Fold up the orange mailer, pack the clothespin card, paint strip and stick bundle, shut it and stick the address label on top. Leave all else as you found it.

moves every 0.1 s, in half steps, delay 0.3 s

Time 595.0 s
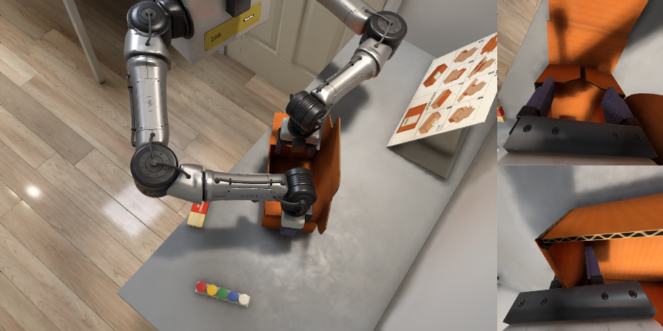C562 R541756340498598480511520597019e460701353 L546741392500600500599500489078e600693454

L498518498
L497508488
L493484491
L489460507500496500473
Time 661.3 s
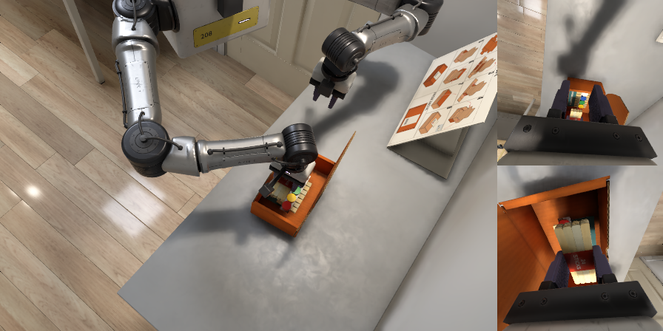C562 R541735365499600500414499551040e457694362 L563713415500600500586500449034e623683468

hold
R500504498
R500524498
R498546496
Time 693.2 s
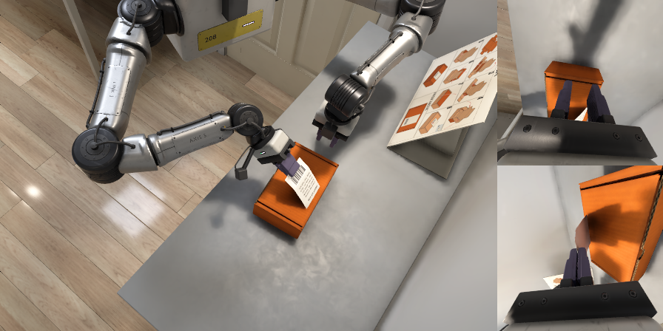C562 R541721365570558458451582530000e431697359 L564725390500600500586501449028e616671453

R485534509 L469516421e437516444
R489534507 L466526429
R492536503 L462546447
R496532502 L465560465
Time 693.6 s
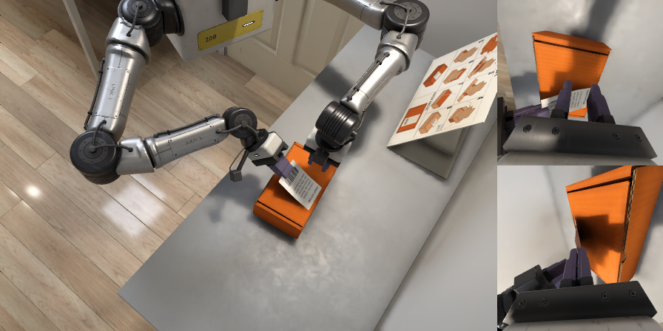C562 R538728367570558458451582530000e428701360 L558726372499600501586501449028e603673440

R498522502 L479552484
L492532495
R500502502500500500500 L500518498
L500514500
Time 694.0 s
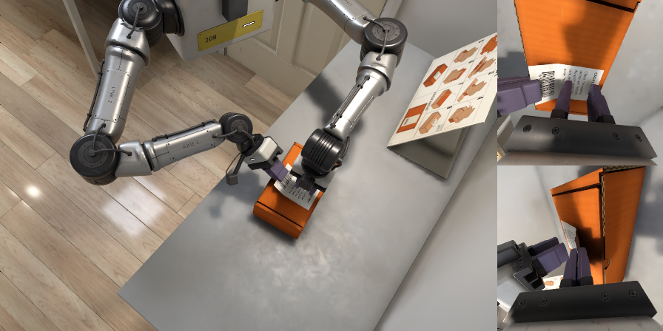C562 R536735368570558458451582530000e426706361 L550735361500600501586501449028e591680431

L500512500
R502500500500500500512 L500512500
R502496500 L500514502
R500492500 L500514502500502500500
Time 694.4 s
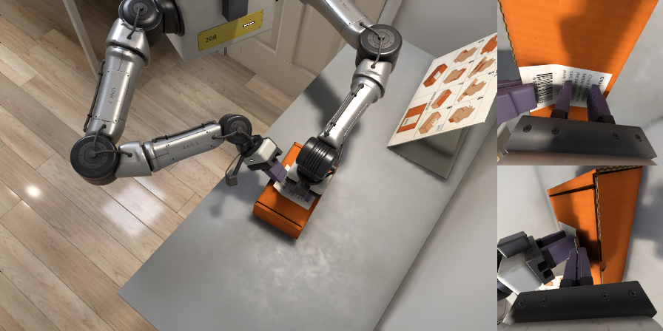C562 R536736368570557457451582530000e426707361 L549740360500600500586500449028e590683430

hold
hold
hold
hold
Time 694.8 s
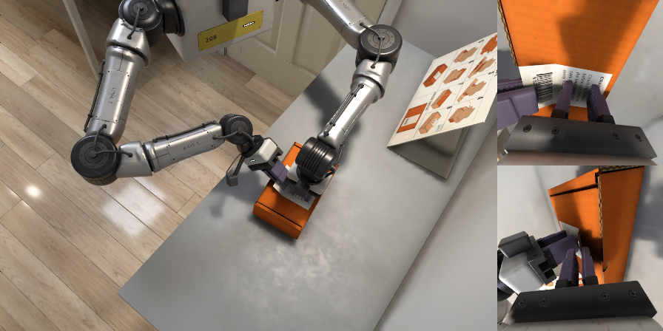C562 R536735368570557458451582530012e426707361 L549740360500600500586500449027e590683430

hold
R500500502
hold
hold
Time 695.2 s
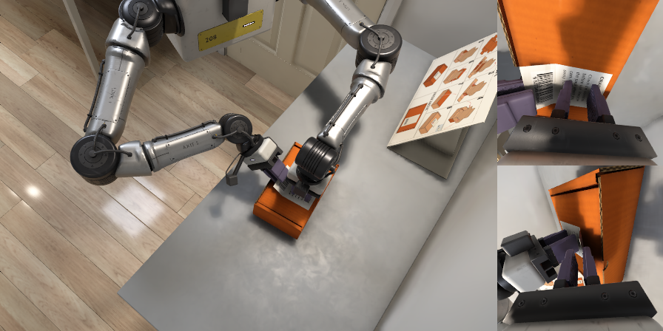C562 R536735368570557457451582530012e426706361 L549740360501600499586499448028e590683430

hold
R489496507
R479492512 L498508502
R473490516 L498494502
R473490514 L496478504
R467482507504500504500 L483470511e500474502
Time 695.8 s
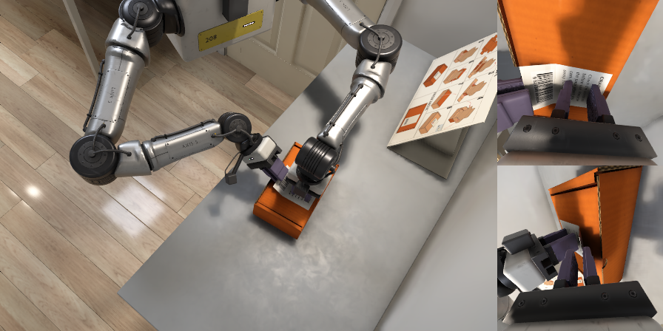C562 R535734369570557457451582530012e426706361 L549740360501600499586499448028e590683430

R460476499505500510500 L468472517
R454472494507500513500 L458486522
R453476492507500513500 L460504525
R455478488507500513500e459460509 L475520516
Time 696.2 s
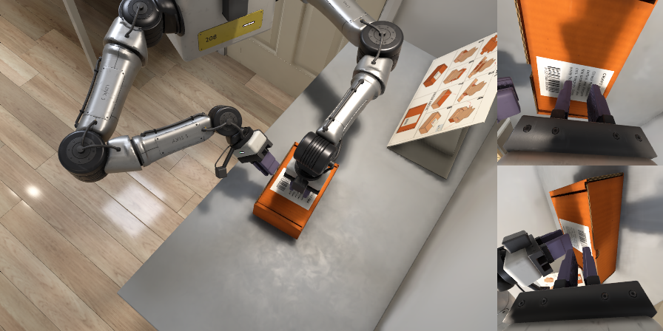C562 R528731371569559458449580531012e420704362 L547736362500600500585500448028e590680430

R455480482509500513540e457462512 L492530505
R456480476509500513540e459468515 L500526500
R456482474507500513540e459472515 L500518498
R458486474507500513540e459478515 L500514500
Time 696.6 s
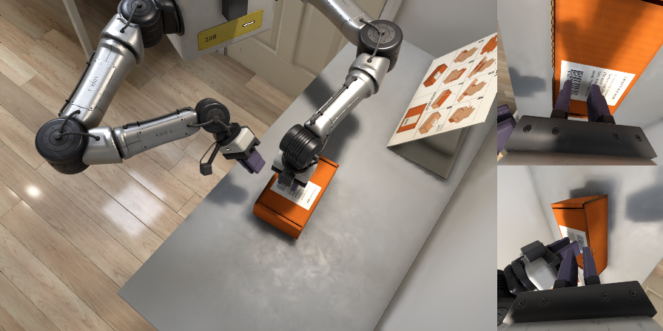C562 R518726369563568462442574535012e412696363 L540737365500600500585500448028e590679430

R460486476507500511540e465478515 L500512502
R475490484503500506540
R490498495502500502536
hold
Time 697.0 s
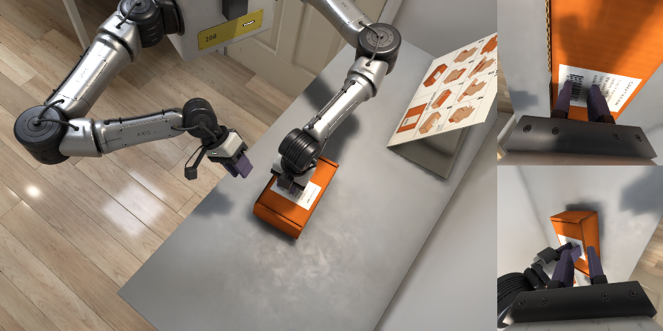C562 R509722364556575466436566539029e403690367 L540741365500600500585500448028e589681429

hold
hold
hold
L500474502
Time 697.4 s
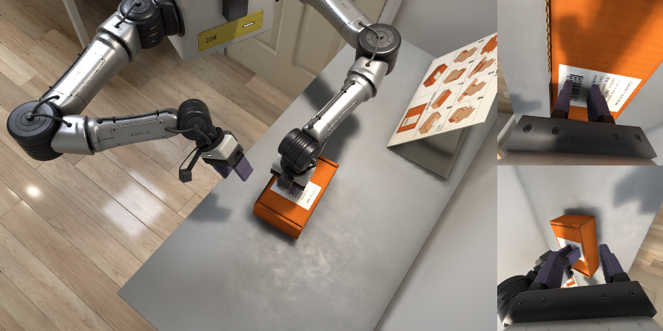C562 R507722362555577467435564540065e400688368 L540741365501600499585499448028e589682429

L503436506502500502540
L514420521500500502540e524450520
L526432542500500500540
L537450561500500500539
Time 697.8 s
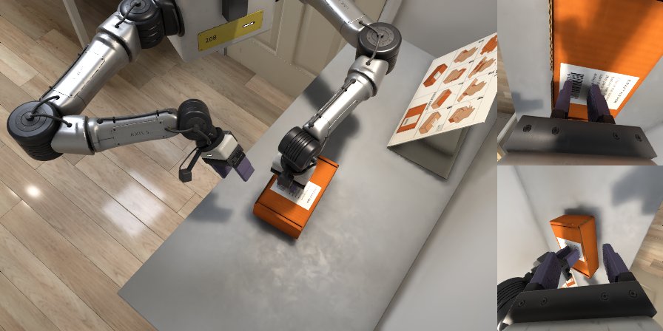C562 R506722362555577467435564540070e400688368 L540737366500600500585500448028e589681429

L542466572
L546474576
L546474576e561476561
L546476576
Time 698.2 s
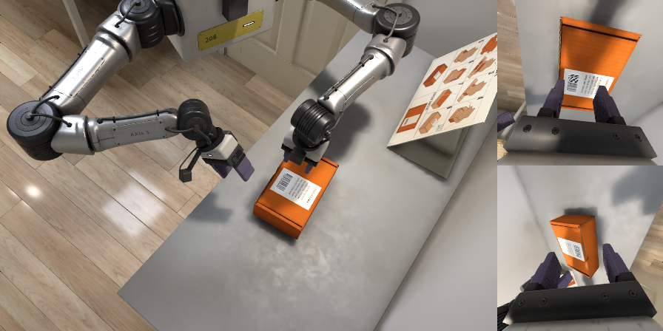C562 R507722362555576467435564540070e400688368 L546724375500600499585500448054e598672436

L542478572
L526488546
hold
hold
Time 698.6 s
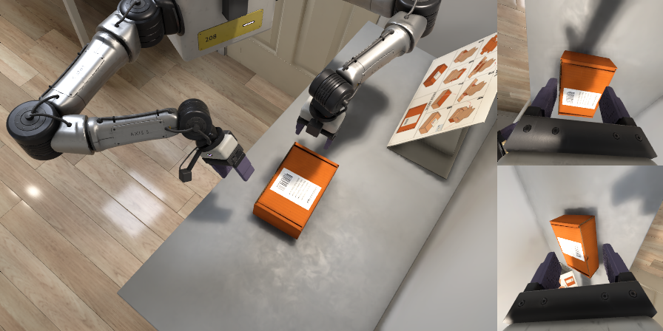C562 R507722362555576467435564540070e400688368 L556718391500600499585500448070e611667449

hold
hold
hold
hold
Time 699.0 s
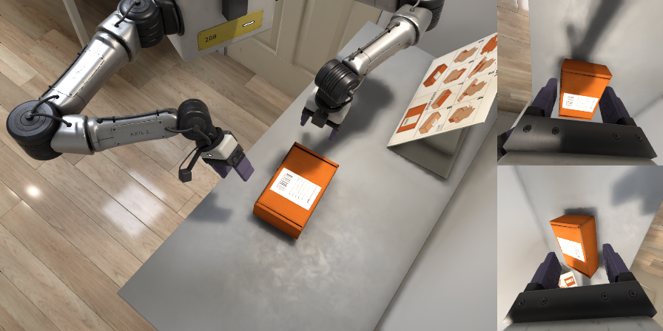C562 R506722362555577467435564540070e400688368 L558717395500600500585500448070e615666454

L502500498
hold
hold
hold
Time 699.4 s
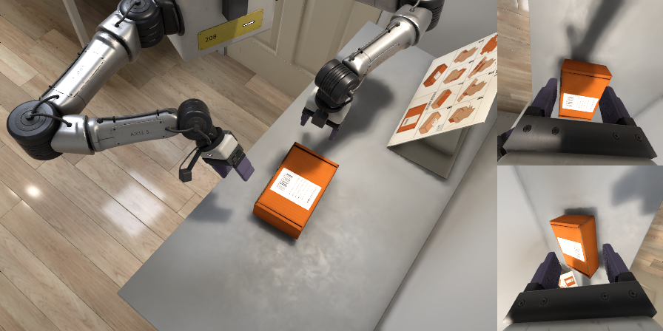C562 R507722362555577467435564540070e400688368 L558717395500600500585500448070e615666454

hold
hold
hold
hold
